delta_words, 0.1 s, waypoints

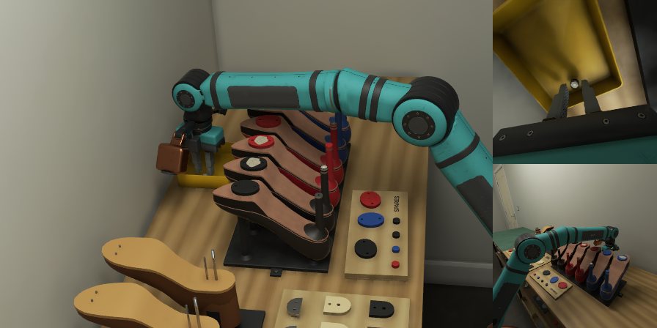R -200 1133 1709, 0 100 0, 90 0 -44, 24. Base. Camera 1174, -5 55 83, 100 8 0

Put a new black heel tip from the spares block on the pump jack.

R right 26 up 108 near 13 open 5 B501500500
